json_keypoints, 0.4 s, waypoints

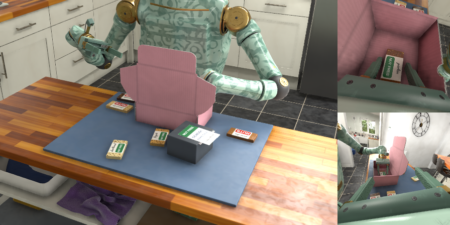R 360 -197 215, 35 93 -9, 88 -29 38, 110. L 404 98 34, -3 -67 -75, -100 3 0, 62. Base. Camera 1703 591 774, -82 -33 -47, -38 93 1
{"right": {"points": [318.0, -308.5, 226.5, 303.3, -177.7, 190.3, 417.2, -215.8, 240.1]}, "left": {"points": [406.8, 177.6, 123.7, 362.9, 99.2, 34.2, 444.7, 96.3, 34.0]}, "base": [0.0, 0.0, 0.000]}

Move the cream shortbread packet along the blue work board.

{"right": {"points": [322.7, -307.4, 230.1, 308.4, -176.8, 193.4, 423.0, -215.5, 241.0]}, "left": {"points": [406.3, 178.2, 129.0, 362.6, 99.9, 39.4, 444.2, 97.1, 39.3]}}
